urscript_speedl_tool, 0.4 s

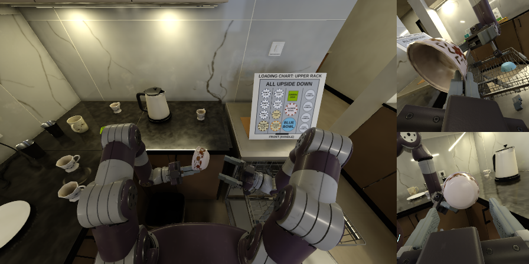R 113 509 319, -92 -9 38, 38 7 92, 92. L -7 539 327, 99 -7 15, 16 64 -76, 8. Base. Head 0 43. Camera 1472, 0 68 73, 100 0 0

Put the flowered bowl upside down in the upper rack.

speedl(in_tool([0.002, -0.004, 0.011, 0.00, 0.00, 0.00]), a=5) # right
rq_move(6) # right
speedl(in_tool([0.002, 0.003, 0.008, 0.00, 0.01, -0.04]), a=5) # left
rq_move(252) # left
set_base([0.000, 0.000, 0.000])
set_head([0.00, 0.00])
